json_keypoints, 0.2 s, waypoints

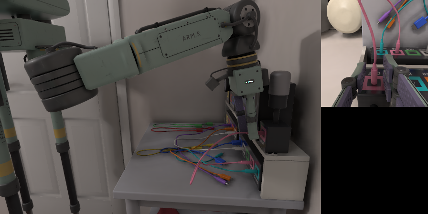R 803 -141 166, 18 0 -98, -1 100 0, 27. Base. Camera 659 -620 350, -14 96 -26, 99 13 -4
{"arm": {"points": [781.4, -140.4, 284.0, 803.2, -164.0, 166.0, 802.7, -117.2, 165.9]}, "base": [0.0, 0.0, 0.000]}

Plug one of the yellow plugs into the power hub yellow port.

{"arm": {"points": [774.8, -140.0, 294.0, 796.5, -163.4, 176.0, 796.1, -116.6, 175.9]}, "base": [0.1, 0.0, 0.000]}
